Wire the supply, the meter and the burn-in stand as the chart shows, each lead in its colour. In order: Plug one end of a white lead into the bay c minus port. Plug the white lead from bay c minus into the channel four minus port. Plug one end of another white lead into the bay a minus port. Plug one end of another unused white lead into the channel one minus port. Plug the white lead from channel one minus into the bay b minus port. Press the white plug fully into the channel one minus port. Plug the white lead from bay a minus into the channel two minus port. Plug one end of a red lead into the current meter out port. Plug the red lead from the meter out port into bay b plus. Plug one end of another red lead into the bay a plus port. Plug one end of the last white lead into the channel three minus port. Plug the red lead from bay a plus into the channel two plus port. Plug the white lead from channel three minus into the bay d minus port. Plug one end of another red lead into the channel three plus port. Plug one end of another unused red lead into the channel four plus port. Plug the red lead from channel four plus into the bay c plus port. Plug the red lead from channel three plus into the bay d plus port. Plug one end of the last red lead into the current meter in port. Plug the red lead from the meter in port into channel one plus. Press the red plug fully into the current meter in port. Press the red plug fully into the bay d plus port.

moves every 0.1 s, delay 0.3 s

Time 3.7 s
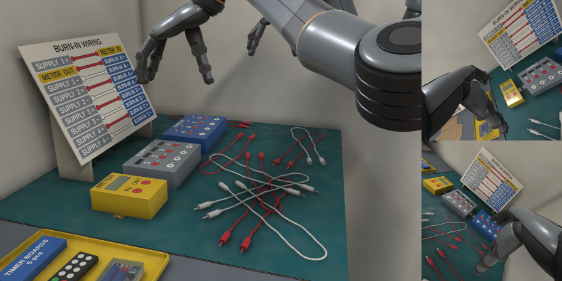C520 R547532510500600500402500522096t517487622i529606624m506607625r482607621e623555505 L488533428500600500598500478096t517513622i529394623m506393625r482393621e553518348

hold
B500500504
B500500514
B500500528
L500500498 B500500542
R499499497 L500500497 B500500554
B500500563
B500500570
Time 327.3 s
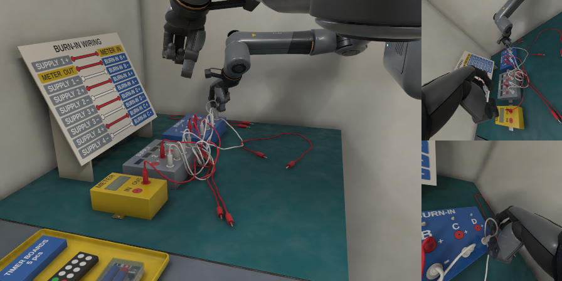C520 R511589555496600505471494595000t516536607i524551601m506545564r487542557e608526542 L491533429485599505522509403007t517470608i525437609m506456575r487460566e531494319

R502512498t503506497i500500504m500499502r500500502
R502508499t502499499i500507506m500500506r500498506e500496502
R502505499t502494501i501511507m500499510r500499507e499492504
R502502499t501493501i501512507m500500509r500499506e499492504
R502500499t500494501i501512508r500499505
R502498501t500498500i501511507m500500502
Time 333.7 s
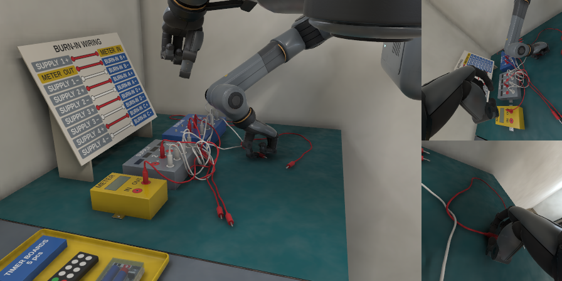C520 R542608502503600502594496535000t517534606i525556608m506544571r487540563e577519535 L490533429485599505522508403007t517470608i525437609m506456575r487460566e531494319

R500495499500501499500m500500497r500500497
R500490498500502499500
R500490495500507500500m500500497r500501498
R500493491500512500500
R500496488500515500500
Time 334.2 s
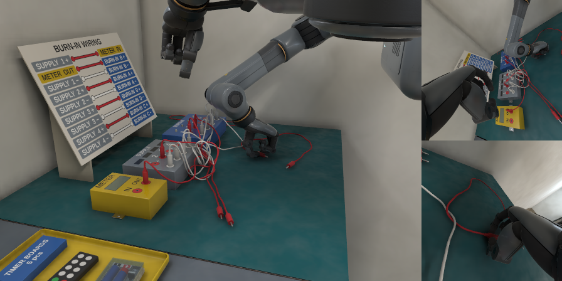C520 R542606501504600502594495534000t517534607i525555608m506544567r487540559e577519535 L490533429485599505522508403007t517470608i525437609m506456575r487460566e531494319

R499498486500518500500m500501498r500501499
R499499485499519500500
R500500485499519500500
R500499485500519500500
R500499485500519500500
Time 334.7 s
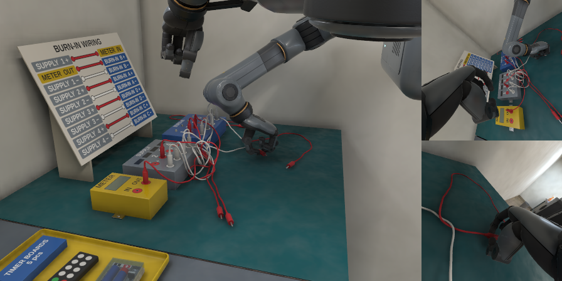C520 R542603495505600501600495506000t517534607i525555608m506545563r487542557e578521534 L490533429485599505522508403007t517470608i525437609m506456575r487460566e531494319

R500499486500519500500
R500500485499519500500
R499500485499518500500
R500499486500519500500
R500499486500519500500
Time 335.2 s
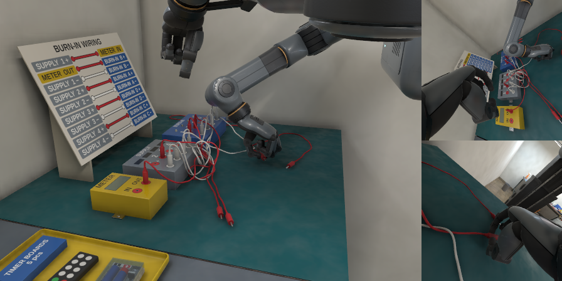C520 R541603487505600500595495470000t517534607i525555608m506545563r487542557e581525534 L490533429485599505522508403007t517470608i525437609m506456575r487460566e531494319

R500499486500519500500
R500499486500519501500
R500500486499518501500
R500500486499518500500
R500500486500519500500
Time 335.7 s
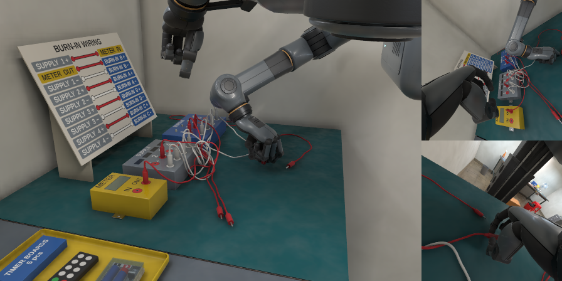C520 R541603479504600498579496438000t517534607i525555608m506545563r487542557e586527535 L490533429485599505522508403007t517470608i525437609m506456575r487460566e531494319

R500499486500519500500
R500500487499517500500
R500503490499514500500
R500506493500510500500
R501509496
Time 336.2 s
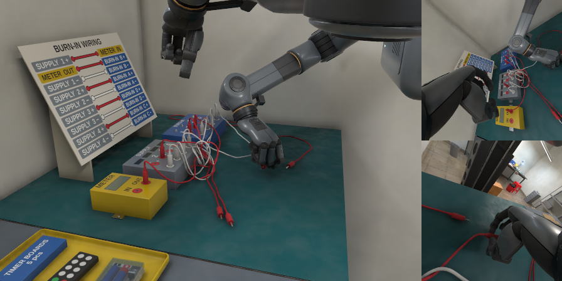C520 R541603471504600497553495415000t517534607i525555608m506545563r487542557e592529536 L490533429485599505522508403007t517470608i525437609m506456575r487460566e531494319

R500510498500501501500
R500507500
R500504501
hold
hold
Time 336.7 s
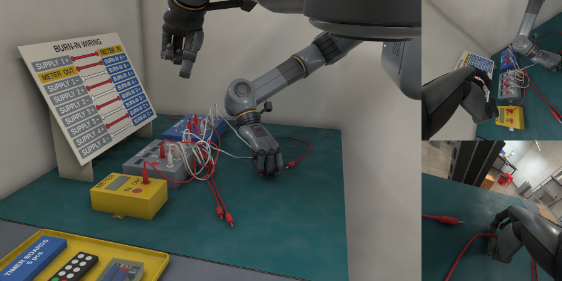C520 R541607469503600496545496411000t517534607i525555608m506545563r487542557e594531536 L490533429485599505522508403007t517470608i525437609m506456575r487460566e531494319

hold
Rt502503499i500497499
Rt501500500i500499500
R500498500498500502500t500499500i500501500
R500496500496500504500t500499500i500502500
R501493500494500508500t500498499i500502499
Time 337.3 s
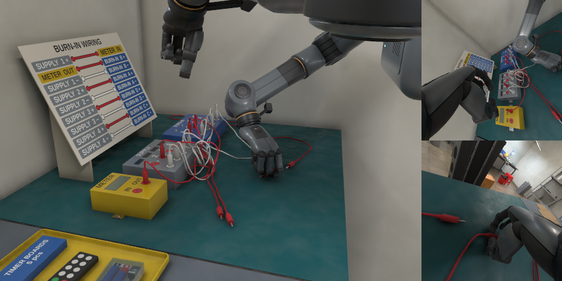C520 R541607469503600496545496411001t517533607i525556609m506545563r487542557e594532536 L490533429485599505522508403007t517470608i525437609m506456575r487460566e531494319

R501490500492500511500t500497499i500503499
R502489502490500512500t500496500i500503500
R503488502488499513500t500499501i500504501m500499505r500499504
R503488501488499514500i500503501m500498507r500498506
R502488501488500515500m500499508r500499507
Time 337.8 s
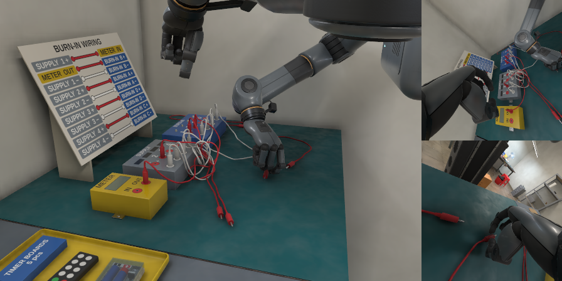C520 R541603469487598483546491412006t517530606i525559608m506545563r487542557e603530539 L490533429485599505522508403007t517470608i525437609m506456575r487460566e531494319

R502489502488500515500t501500500i500501500m500500506r500500506
R502489502488500515500i500501500m500501504
R502489501488500515500m500500503r500500502
R502489501488499514500
R501491501491499511500m500500501
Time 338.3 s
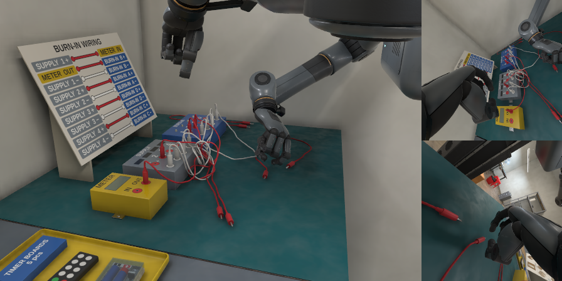C520 R541596469462585462549484415007t517530607i525562609m506544573r487540566e618530540 L490533429485599505522508403007t517470608i525437609m506456575r487460566e531494319

R501494501493500508500
R501497500
R500499500499500501500
hold
hold
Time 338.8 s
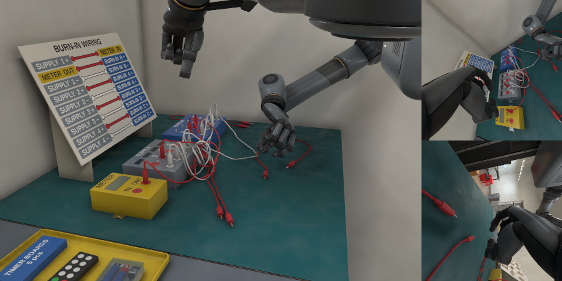C520 R541591469449570450553480417007t517529607i525563609m506544575r487540566e627532538 L490533429485599505522508403007t517470608i525437609m506456575r487460566e531494319

hold
R500503500500496500500
R499506500500492501500
R497510500500489501500
R497513500500485500500
R497514500500483500500
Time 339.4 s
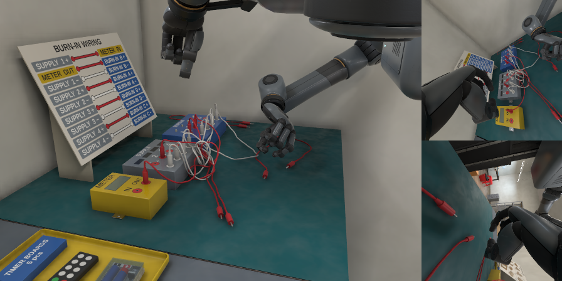C520 R541592469450570448556480420007t517529607i525563609m506544575r487540566e625533538 L491533429485599505522508403007t517470608i525437609m506456575r487460566e531494319

R497514501500484500500
R497514501500486499500
R498514500501489499500
R499514500501494500500
R500513500
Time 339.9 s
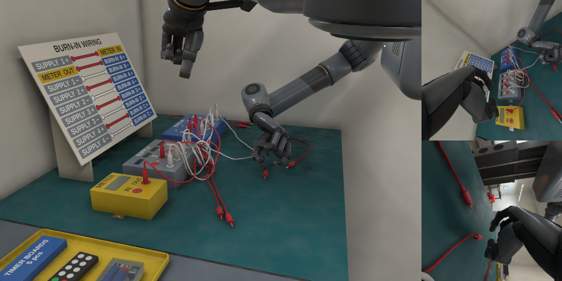C520 R540599468466569436576480439007t517529607i525563609m506544575r487540566e611538535 L490533429485599505522508403007t517470608i525437609m506456575r487460566e531494319

R500510500
R500505500500500500500
R500502500
R500501500
hold
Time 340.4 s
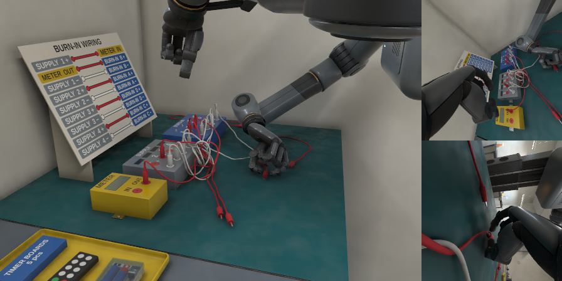C520 R540605468472569433581480445007t517529607i525563609m506544575r487540566e607540533 L490533429485599505522508403007t517470608i525437609m506456575r487460566e531494319

Rt500500501
Rt500502501i500497500
R500502500t500504500i500495500
R500504500t500504500
Rt500503500i499495500
Rt500502500
Rt500503500i499495500
Rt501501499i500498499
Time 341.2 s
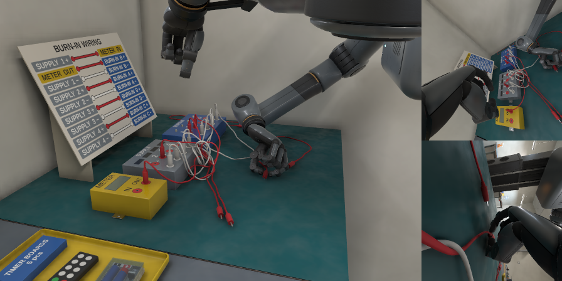C520 R540605468472569433581480445002t517533608i525560609m506544575r487540566e607540533 L491533429485599505522508403007t517470608i525437609m506456575r487460566e531494319

R498500501t501506496i499493496m500500497r500500498
R499494501t502511494i499488493r500500497
R499488501t502512494i499487493m500500497
R500486500t501509496i499490495m500500497r500500497
R501490499t501505498i499494497m500500497r500500497
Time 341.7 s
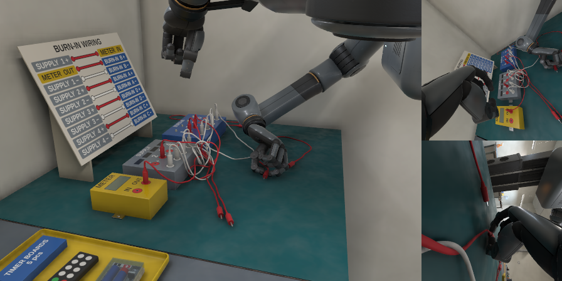C520 R540605468472569434581480445000t517535607i525558608m506544573r487540565e607539533 L490533429485599505522508403007t517470608i525437609m506456575r487460566e531494319

Rm500500497
Rm500500497r500500497
Rm500500497
R500499500t502506498i500493496m500500497r500501497
R498495500501500499500t502508497i499491495m500500497
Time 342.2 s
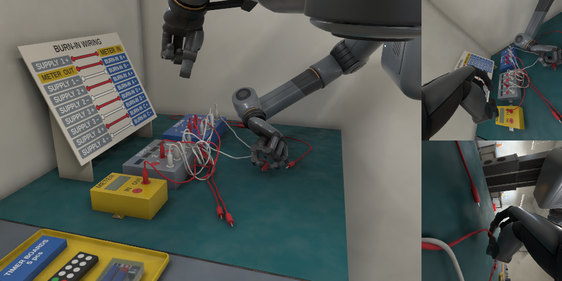C520 R540601468472569434581480445000t517535607i525558609m506544569r487540561e608538535 L490533429485599505522508403007t517470608i525437609m506456575r487460566e531494319

R496489500504501498500
R492480501507503497500t502509496i499489494m500501498r500501499
R487473501509506495500
R483470501510509493500
R480470501511511493500
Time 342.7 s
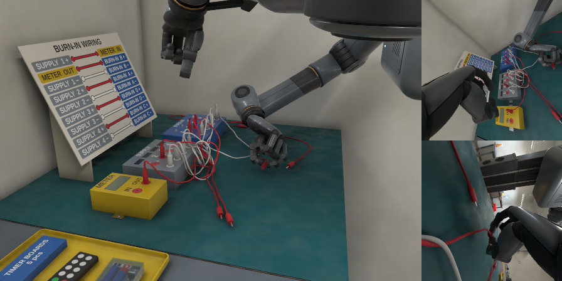C520 R539597469473572437580480443000t517535607i525557609m506544564r487541558e606535536 L490533429485599505522508403007t517470608i525437609m506456575r487460566e531494319

R479475500509513493500e490490504
R479479499507516494500e492493502
R480483499506517494500e493493502
R480486500506517494500
R481488500505517494500
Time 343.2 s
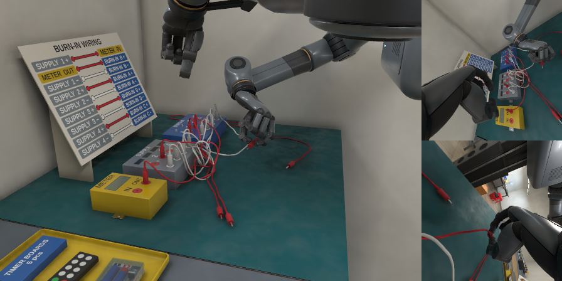C520 R529584470472586457565484425000t517535607i525557609m506545563r487542557e601529539 L490533429485599505522508403007t517470608i525437609m506456575r487460566e531494319

R482489501505517494500
R483491502504517493500
R485493503504517492500
R486494503504517492500
R487494503503516492500
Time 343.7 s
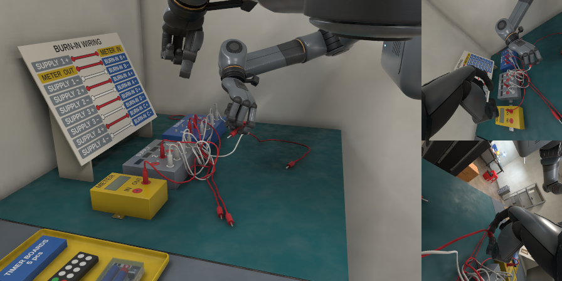C520 R518577471472593476536487408000t517535607i525557609m506545563r487542557e596524540 L490533429485599505522508403007t517470608i525437609m506456575r487460566e531494319

R488495503502516491500
R489495504502516491500
R489495503502516491500
R490496503502517491500
R491496503501517491500
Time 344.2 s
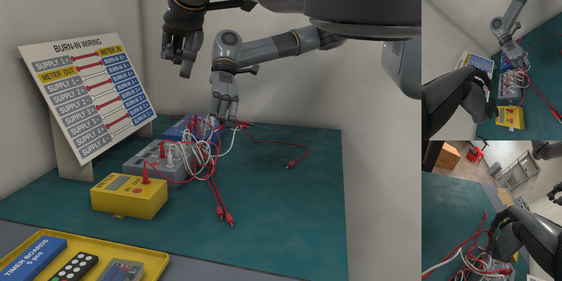C520 R511574473482598490504490401000t517535607i525557609m506545563r487542557e592520541 L490533429485599505522508403007t517470608i525437609m506456575r487460566e531494319

R491496504500516490500
R491497504499516490500
R490497503499516490500
R490497503498516490500
R490497504497516490500
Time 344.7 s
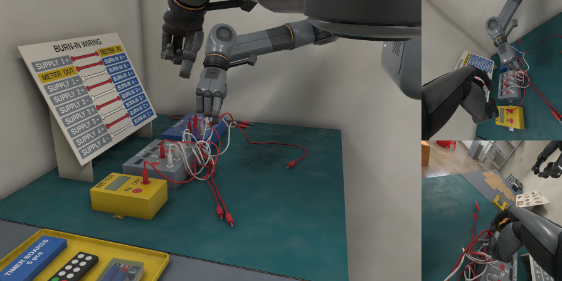C520 R506572475498600495472495404000t517535607i525557609m506545563r487542557e588517541 L490533429485599505522508403007t517470608i525437609m506456575r487460566e531494319

R490497504497516491500
R490497504497515491500
R489498505496515491500
R488498505495515490500
R486498505494515490500
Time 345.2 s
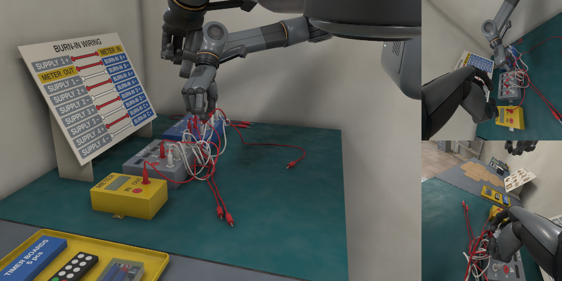C520 R501571477515598489444499417000t517535607i525557609m506545563r487542557e584516540 L490533429485599505522508403007t517470608i525437609m506456575r487460566e531494319

R483499506493515491500
R479500508493515491500
R475501509492514490500
R470503510491513490500
R467506511490511491500t503510496i499488492r500501499
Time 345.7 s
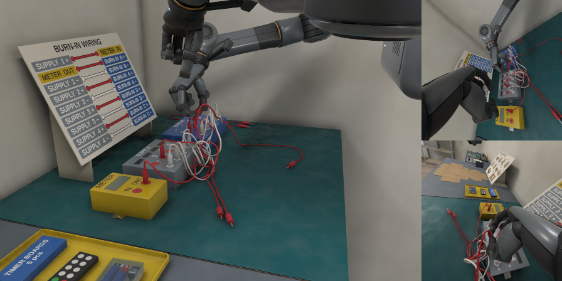C520 R494570479528592473423504436000t517535607i525557609m506545563r487542557e579517537 L490533429485599505522508403007t517470608i525437609m506456575r487460566e531494319

R470512511490509491500
R477519509490507492500t503512495i499486490
R486523505492504494500t503515493i499484489
R493523502494501495500t504517491i499483487
R497518501497500497500t504519490i498481485
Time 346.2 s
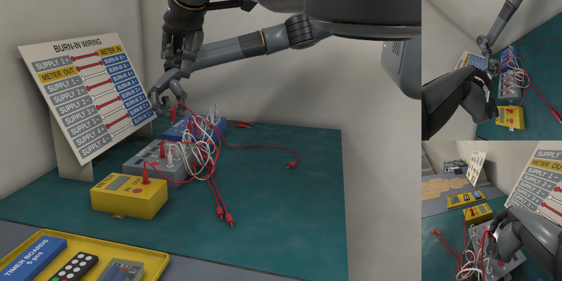C520 R479574484537579451413511452000t517535607i525557609m506545563r486543556e566521524 L490533429485599505522508403007t517470608i525437609m506456575r487460566e531494319

R499511500499500499500t505521488i499479483
R500505500t505520490i499481485
R500502501500500500500t504515493i499484488m500500499
Rt503511495i499488491m500501498r500501499
Rt503509496i499489492m500500499r500500499
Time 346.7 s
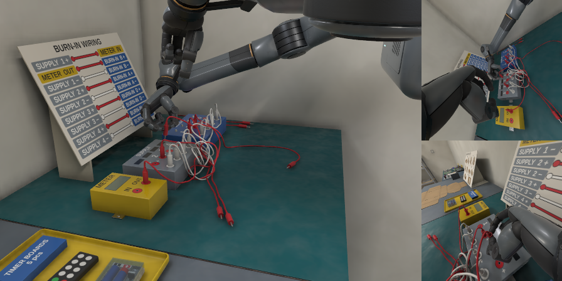C520 R476583484541572444413513452000t516535607i525557609m506545563r486543556e560524515 L490533429485599505522508403007t517470608i525437609m506456575r487460566e531494319

hold
Rm500500501r500500501
hold
hold
hold
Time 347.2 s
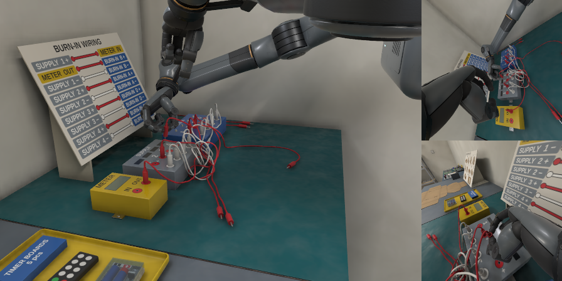C520 R476583484541572444413513452000t516535608i525557609m506545562r486543555e559524515 L490533429485599505522508403007t517470608i525437609m506456575r487460566e531494319

hold
R501501499500500498500
R502505498499500495500
R503507497499500494500
R503508497499500494500t502508496i499490493r500499500
R503508497499500495500
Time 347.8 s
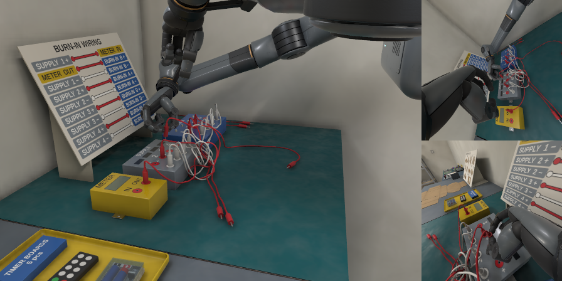C520 R476583484543571444413514452000t517535608i525557609m506545563r486544556e558524513 L490533429485599505522508403007t517470608i525437609m506456575r487460566e531494319

R503508497499500496500
R502507498500500497500t503508497
R501505499500500498500
R500505500
R500505500
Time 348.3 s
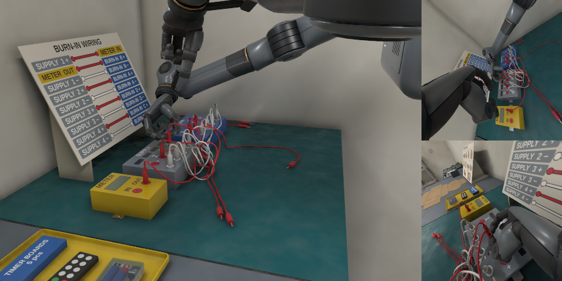C520 R478588483549566443415522452000t517535608i525557609m506545563r486543556e554525505 L490533429485599505522508403007t517470608i525437609m506456575r487460566e531494319

hold
hold
R500501501500500500500
hold
Rt501509496
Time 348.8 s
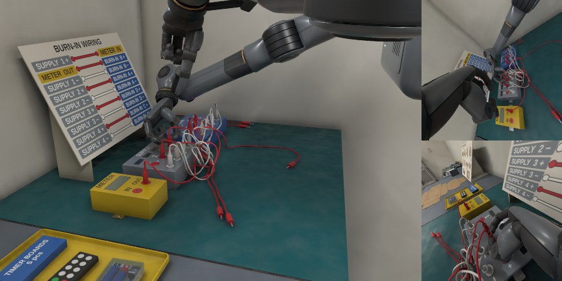C520 R478589482550565443415523452000t518534608i525557609m506545563r486543556e551524499 L490533429485599505522508403007t517470608i525437609m506456575r487460566e531494319

Rt502513494i499487491e504503504
R500500501500502500500t502515493i499486490e512505523
R500499501500505500500t502513494i499487491e520504538
R499496502500509500500t503514493i499486490
R501497500499509500500t503512495i499487492
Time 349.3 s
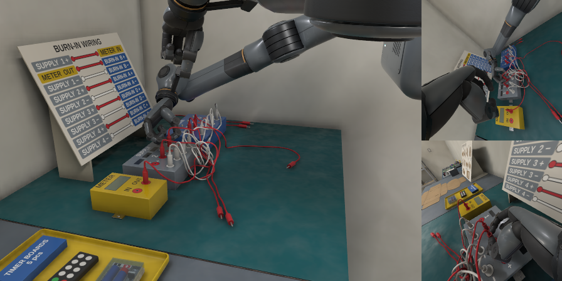C520 R478590482550565443415523452000t517535608i525557609m506545563r486543556e553525503 L490533429485599505522508403007t517470608i525437609m506456575r487460566e531494319

hold
R500499499500502500500t502508497i499491494
hold
hold
hold
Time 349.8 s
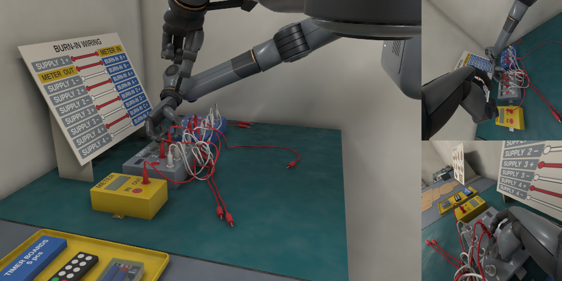C520 R478589482543565437410523462000t517535608i525556609m506545563r486543556e561526516 L491533430485599505522508403007t517470608i525437609m506456575r487460566e531494319

L499501503499500502500
L496504506497499504500
L492508510495499508500
L490511516493498511500
L490512522493496514500
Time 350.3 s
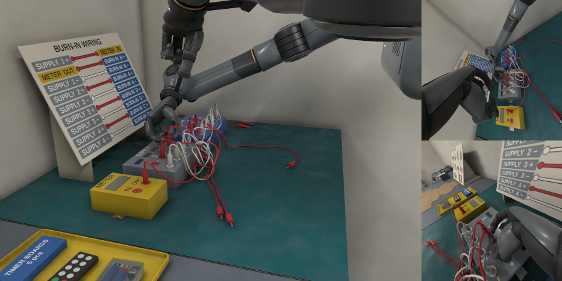C520 R478589482543565437410523463000t517535608i525556609m506545563r486543556e561526516 L490534430483598504522508403007t517470608i525437609m506456575r487460566e529495320

L492511525494495517500
L497510527495495518500
L500508528498494518500
L504507525500494517500
L506505522501494515500
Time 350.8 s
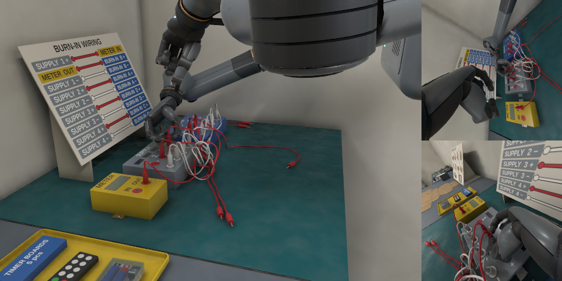C520 R478589482543565437410523463000t517535608i525556609m506545563r486543556e561526516 L484539440460591491527502404007t517470608i525437609m506456575r487460566e520505334

L505503516501495510500
L504501510501498506500
L502500504501499503500
hold
L500500500500500501500
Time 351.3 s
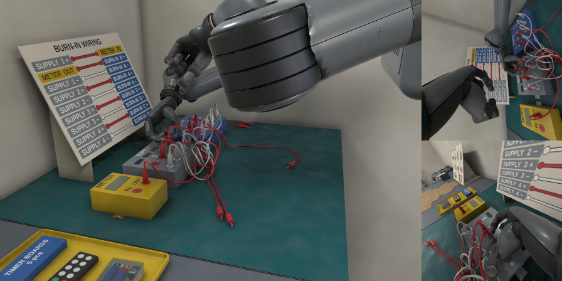C520 R478589482543565437410523463000t517535608i525556609m506545563r486543556e561526516 L485542451440579485535509407007t517470608i525437609m506456575r487460566e516514347

L500500500
hold
hold
hold
hold
